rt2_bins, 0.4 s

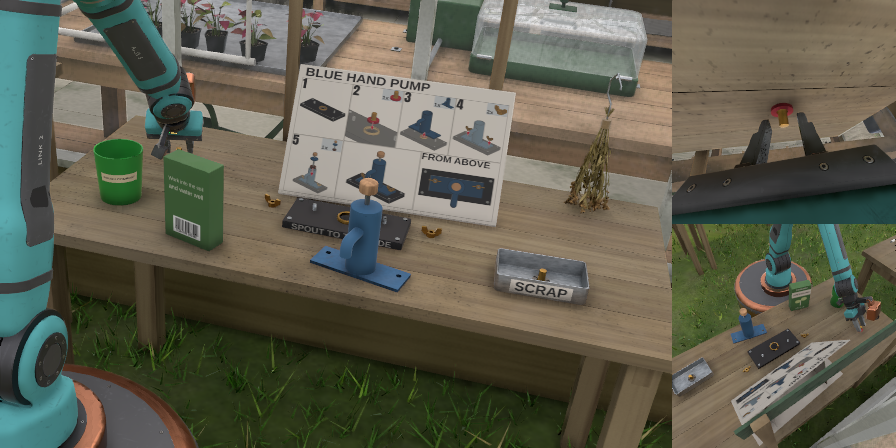R 747 -59 666, 60 9 -79, -16 99 -1, 36. Camera -863 -533 1437, 87 7 -49, 12 -99 8

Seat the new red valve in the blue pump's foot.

0 128 128 128 128 128 128 254
